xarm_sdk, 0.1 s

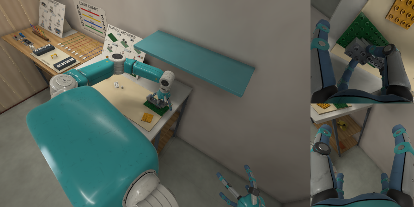R 302 -428 229, 57 65 -50, 50 -76 -42, 126, tips 0 -73 123, 72 0 123, 0 72 123, -72 0 123. L 489 96 76, 1 8 -100, -99 -10 -2, 25, tips 0 18 121, 75 0 122, 0 -20 122, -75 0 122. Base. Camera -31 -290 827, 49 41 -76, 70 -71 7
right.set_servo_cartesian([301.7, -427.9, 229.4, -139.4, -49.3, 0.2])
right.set_gripper_position(850)
right.move_thumb(0.0, -72.6, 123.2)
right.move_index(72.4, 0.0, 123.3)
right.move_middle(0.0, 72.4, 123.3)
right.move_ring(-72.4, 0.0, 123.3)
left.set_servo_cartesian([488.6, 95.6, 76.0, -178.8, 4.4, -84.1])
left.set_gripper_position(167)
left.move_thumb(0.0, 18.1, 121.4)
left.move_index(75.4, 0.0, 121.9)
left.move_middle(0.0, -20.1, 121.6)
left.move_ring(-75.2, 0.0, 122.1)
base.move(0.0, 0.0, 0.0)

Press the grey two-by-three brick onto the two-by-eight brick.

right.set_servo_cartesian([301.7, -427.9, 229.3, -139.4, -49.3, 0.2])
left.set_servo_cartesian([488.8, 95.6, 75.6, -178.8, 4.4, -84.1])
left.set_gripper_position(64)
left.move_thumb(0.0, -7.4, 105.2)
left.move_index(75.1, 0.0, 122.1)
left.move_middle(0.0, 15.8, 95.7)
left.move_ring(-75.8, 0.0, 121.4)
